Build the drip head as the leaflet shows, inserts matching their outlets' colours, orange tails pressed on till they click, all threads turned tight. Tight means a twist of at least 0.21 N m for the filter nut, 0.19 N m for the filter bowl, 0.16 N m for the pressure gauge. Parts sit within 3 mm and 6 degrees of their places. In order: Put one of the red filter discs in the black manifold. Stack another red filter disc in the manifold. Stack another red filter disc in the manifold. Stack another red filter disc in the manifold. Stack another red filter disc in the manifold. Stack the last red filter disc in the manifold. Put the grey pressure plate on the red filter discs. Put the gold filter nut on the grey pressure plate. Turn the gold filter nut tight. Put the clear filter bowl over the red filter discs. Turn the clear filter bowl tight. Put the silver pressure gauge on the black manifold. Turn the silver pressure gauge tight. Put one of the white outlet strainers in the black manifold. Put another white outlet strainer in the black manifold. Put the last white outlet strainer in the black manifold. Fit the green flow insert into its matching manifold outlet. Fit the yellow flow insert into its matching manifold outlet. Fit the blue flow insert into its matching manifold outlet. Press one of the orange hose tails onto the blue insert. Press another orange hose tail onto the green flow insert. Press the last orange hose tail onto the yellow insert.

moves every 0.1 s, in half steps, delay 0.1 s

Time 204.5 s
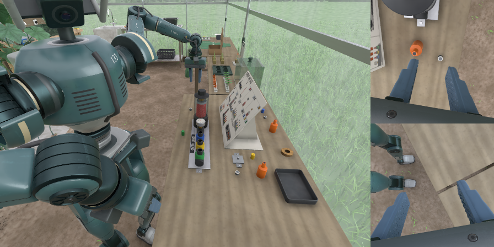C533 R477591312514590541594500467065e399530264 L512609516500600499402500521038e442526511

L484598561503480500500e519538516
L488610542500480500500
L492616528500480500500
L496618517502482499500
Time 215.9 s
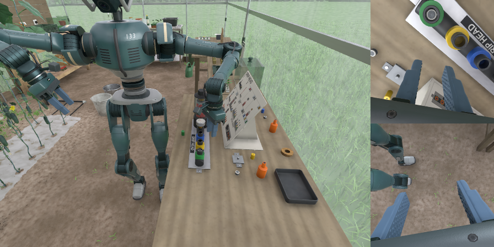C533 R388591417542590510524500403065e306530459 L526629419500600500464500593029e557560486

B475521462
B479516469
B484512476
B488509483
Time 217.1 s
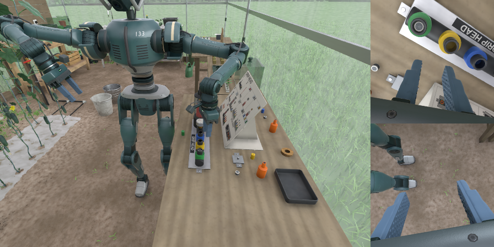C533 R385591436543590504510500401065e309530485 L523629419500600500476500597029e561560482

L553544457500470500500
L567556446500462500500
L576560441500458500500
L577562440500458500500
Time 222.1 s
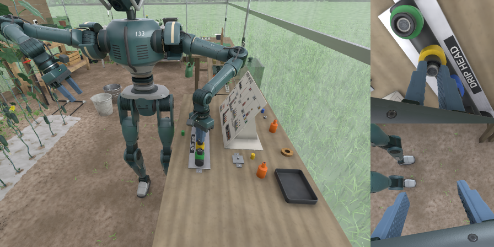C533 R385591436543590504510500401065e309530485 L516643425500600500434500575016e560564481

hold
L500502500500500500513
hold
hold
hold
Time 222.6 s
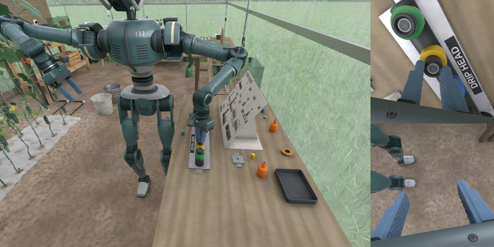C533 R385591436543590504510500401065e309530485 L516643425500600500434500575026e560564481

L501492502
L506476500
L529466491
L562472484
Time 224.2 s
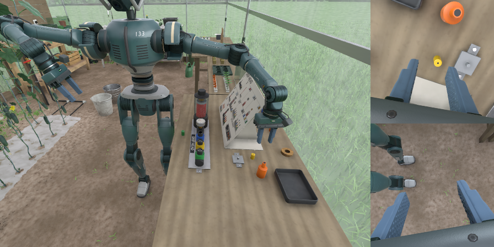C533 R385591436543590504510500401065e309530485 L590635412500600493402499482038e561562483

L597514567496440495500
L580510587496440495500
L564504603497438497500
L549500613497438497500
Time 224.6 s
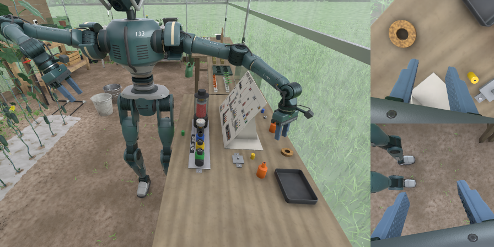C533 R385591435543590504510500401065e309530485 L610638427507599491420500440038e565559493

L537496618497440497500
L527492621497440497500
L520492622499440496500e502442577
L516490623499440496500e496444572
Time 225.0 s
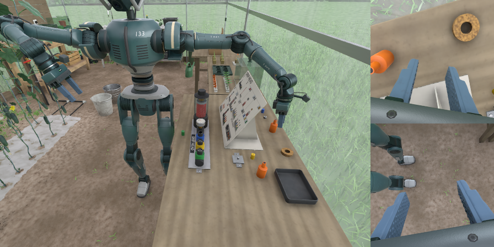C533 R385591436543590504510500401065e309530485 L617637450512599493450500413038e567549506

L513492623497440497500e492448562
L513498623500440497500e489456552
L511510624500438497500
L510522620500440497500
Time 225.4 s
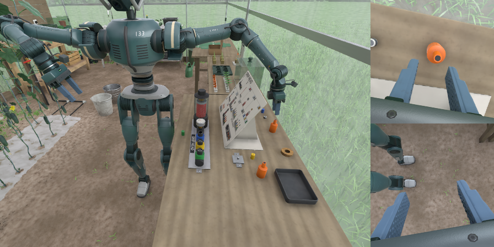C533 R385591436543590504510500401065e309530485 L621636480518598500499500400038e565537522

L510544610503440497500
L508570590503440497500
L505580564503448497500
L503570531502460496500
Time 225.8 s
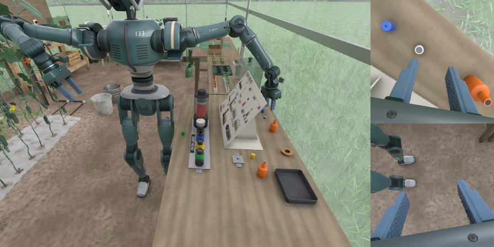C533 R385591436543590504510500401065e309530485 L623645501518598508538500408038e565538521

L501548510502474499500
L500520503502490499500
hold
L500498500500500500500
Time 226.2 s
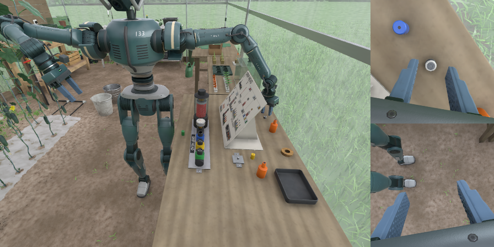C533 R385591435543590504510500401065e309530485 L623655505518598513557500418038e567544515

hold
hold
L501514502
L503526503500500500492
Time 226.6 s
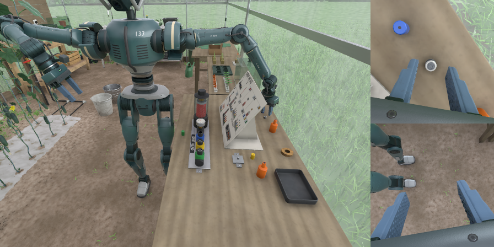C533 R385591436543590504510500401065e309530485 L623655505518598513557500418038e567544515

L503532500
L503528500
L500516500
hold
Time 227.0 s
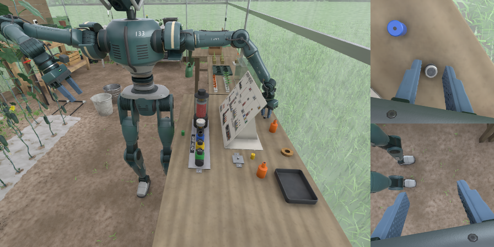C533 R385591435543590504510500401065e309530485 L624662506518598513557500418030e567550511

hold
L500500500500500500483
hold
hold
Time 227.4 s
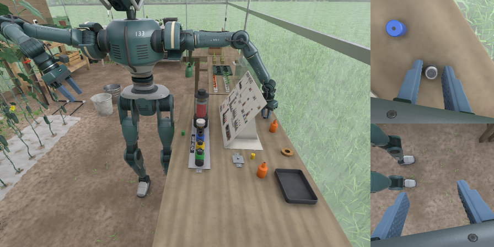C533 R385591436543590504510500401065e309530485 L624662506518598513557500418023e567550511

hold
hold
hold
L500472500500508500495
L500440500500518500500
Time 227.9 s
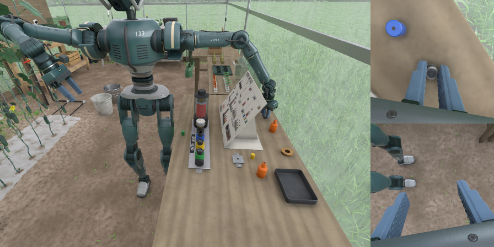C533 R385591435543590504510500401065e309530485 L624661506518598513556500417016e567550511

L500406500500532500500e487432571
L498386494500548500500e478424579
L499376490500554500500
L498372486500558500500
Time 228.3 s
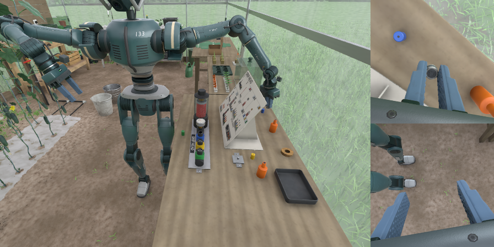C533 R385591436543590504510500401065e309530485 L624640505521597507531500405016e565536524

L494376481500558500500
L492376475500558500500
L490378467498556501500e468468548
L488384458498556501500e474478538
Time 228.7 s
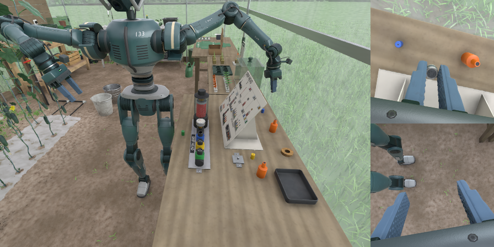C533 R385591436543590504510500401065e309530485 L622609499522597497483500401016e555521539

L483392443500556500500e484484519
L477404427500556500500
L472428406500558500500
L468450391500558500500
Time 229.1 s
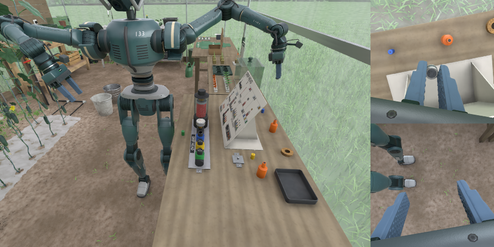C533 R385591436543590504510500401065e309530485 L618588483519597488444501417016e553518540

L461472381501556502500
L457482379498556501500
L450486382498558501500
L439488389500558500500e527530451
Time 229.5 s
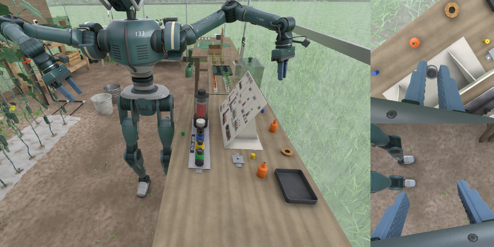C533 R385591436543590504510500401065e309530485 L608583458511598482414500449016e559521530

L421494410500556500500
L403500433500556500500
L387506460500556500500
L377512476498556501500
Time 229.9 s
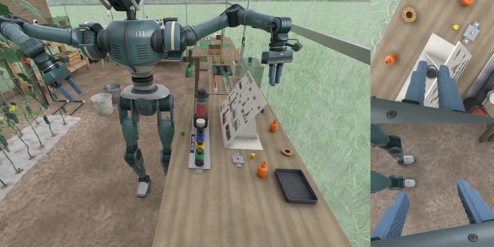C533 R385591435543590504510500401065e309530485 L591583443504598479401501484016e561525525

L373514487498556501500
L370516492498558501500
L374518497501556502500
L372522498501556502500
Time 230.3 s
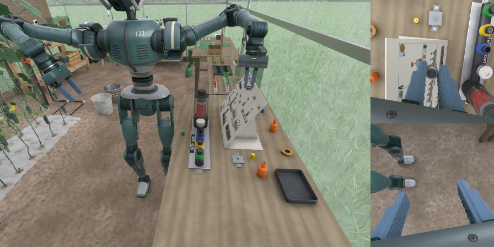C533 R385591436543590504510500401065e309530485 L559586441494598479405501532016e561525527

L378532499501556502500e513526481
L384546499500556500500
L395566500500556500500
L409584501501556502500
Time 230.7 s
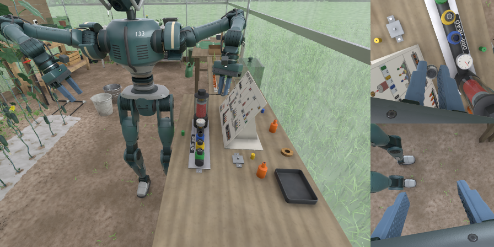C533 R385591436543590504510500401065e309530485 L537594441487598483424501565016e563529523

L428600501501556502500
L445610500500556500500
L463618500500556500500
L477616501500552500500
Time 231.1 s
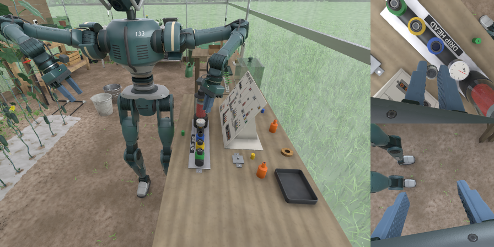C533 R385591436543590504510500401065e309530485 L522616441481598491458500591016e566539511

L488596502500536500500
L496568501500522500500
L500536500
hold
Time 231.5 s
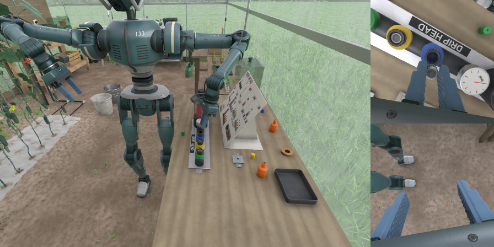C533 R385591436543590504510500401065e309530485 L519635442479598497482499598016e567550503

L500500500
hold
L497500500
L490510498
L482518497497500500500
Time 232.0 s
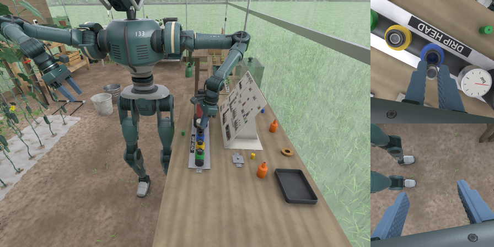C533 R385591436543590504510500401065e309530485 L518636442479598496481500598016e567552502

L483522499
L492522499500500500500
L497522500
L500518500
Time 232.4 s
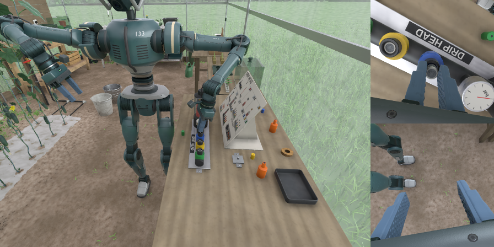C533 R385591436543590504510500401065e309530485 L516641441479598496481500598016e567555500

L500510500
hold
hold
L500500500500500500513
hold
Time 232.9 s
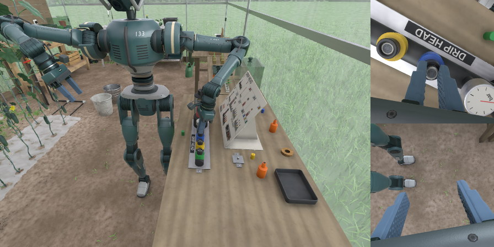C533 R385591436543590504510500401065e309530485 L516642441479598496481500598016e566556500

hold
hold
L500496500
L500484500500504500500
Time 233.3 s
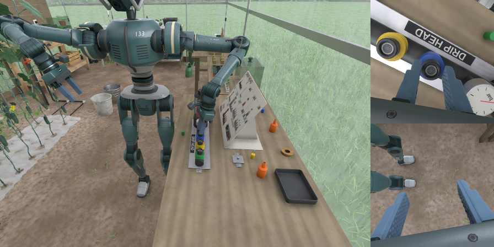C533 R385591436543590504510500401065e309530485 L516642441479598496481500598029e566556500

L497472500498510501500
L486470502500526503500
L474474506500544506509
L462486508501554507500
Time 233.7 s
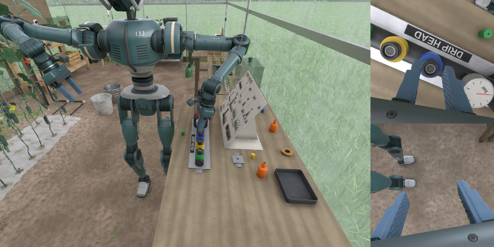C533 R385591436543590504510500401065e309530485 L514637442477597498496500600029e566555500

L455496509501556507500
L455506512504556507500
L456514516504558507500
L463522521504556507500
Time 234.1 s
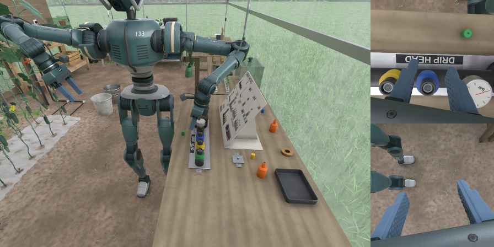C533 R385591436543590504510500401065e309530485 L506636444473596509532500595038e565561496

L468526524505556506500
L472530529505558506500
L476530531505556506500e485530473
L483530536505556503500
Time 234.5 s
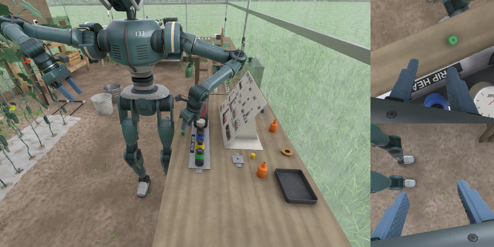C533 R385591436543590504510500401065e309530485 L498642449475594523569500572038e562571490

L486526539505556503500
L488526544508558503500
L494524542507556502500
L496520535507548502500
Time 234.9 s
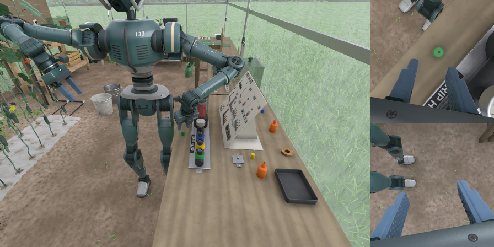C533 R385591436543590504510500401065e309530485 L495648459487592538595500532038e558578484

L496516529506540500500
L499508514503524500500
hold
L500500500
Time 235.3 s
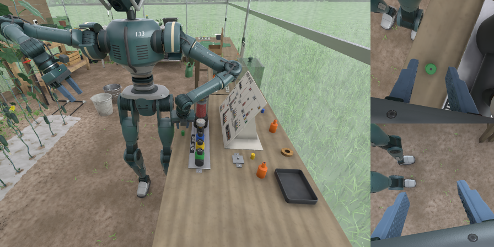C533 R385591436543590504510500401065e309530485 L495651464497590542600500508038e556581482

hold
L500504500
L501520502
L500536503500500500492
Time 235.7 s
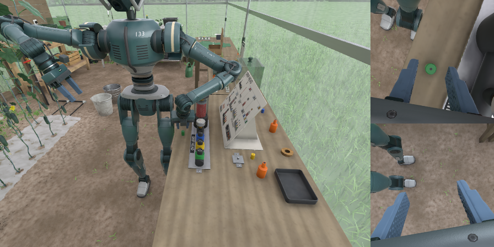C533 R385591436543590504510500401065e309530485 L495653464496590542600500508038e556581482

L500542503
L501540502
L500524500
hold
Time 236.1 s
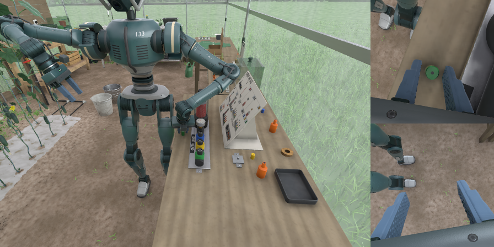C533 R385591436543590504510500401065e309530485 L495660464496590543600500508030e554584482

L500500500
L500500500500500500478
hold
hold
hold
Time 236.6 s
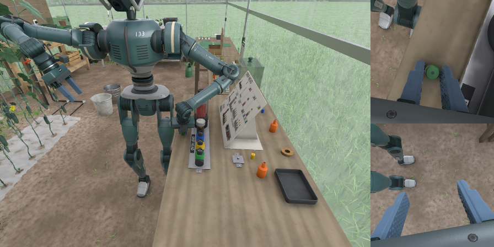C533 R385591436543590504510500401065e309530485 L495661464496590543600500508017e554585482

hold
hold
L500472497500490500500
L501442489500478500500
L507424468500460500500
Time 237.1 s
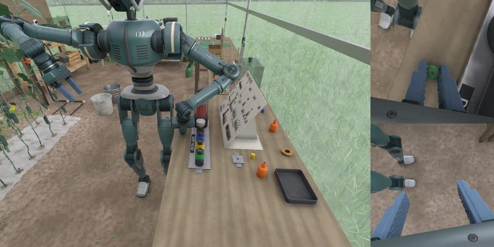C533 R385591435543590504510500401065e309530485 L495656464494591542599500513016e556581483

L514418446500444500500
L522422427500438500500
L527432417500438500500
L532442407500438500500
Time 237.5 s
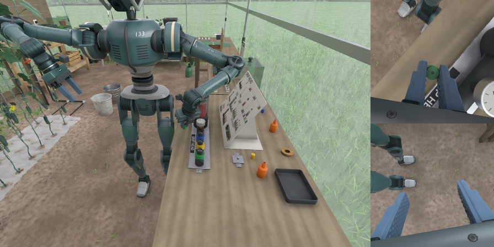C533 R385591436543590504510500401065e309530485 L497642453480591538589500546016e559574485

L537454405500438500500
L545470404500436500500
L549484403500438500500
L555498401498438501500
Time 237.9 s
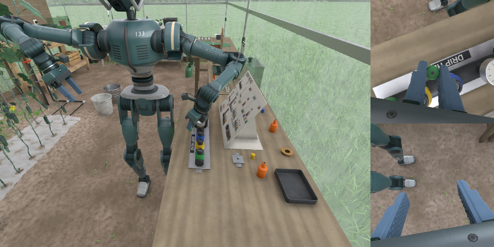C533 R385591436543590504510500401065e309530485 L507631430464590523552499585016e560571484

L556510405498440501500
L550516420500448500500
L539514441499460498500
L520508468499476498500
